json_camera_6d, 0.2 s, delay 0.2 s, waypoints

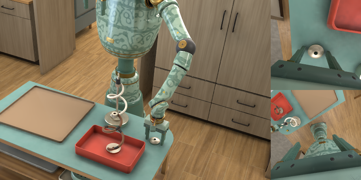R -202 -398 1685, -6 84 54, -75 -40 53, 110. L 94 242 1657, -5 84 55, -87 -31 39, 70. Base. Camera 1108, 6 -84 -54
{"right": {"position": [-0.202, -0.398, 1.685], "rotation": [-0.656, 0.376, -0.654, -0.752, -0.396, 0.527], "gripper": 0.110}, "left": {"position": [0.094, 0.242, 1.657], "rotation": [-0.494, 0.452, -0.743, -0.868, -0.310, 0.389], "gripper": 0.070}, "base": [0.000, 0.000, 0.000]}

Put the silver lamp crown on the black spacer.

{"right": {"position": [-0.202, -0.398, 1.686], "rotation": [-0.656, 0.375, -0.655, -0.752, -0.395, 0.527], "gripper": 0.110}, "left": {"position": [0.094, 0.242, 1.658], "rotation": [-0.494, 0.451, -0.744, -0.868, -0.308, 0.390], "gripper": 0.039}, "base": [0.000, 0.000, -0.001]}
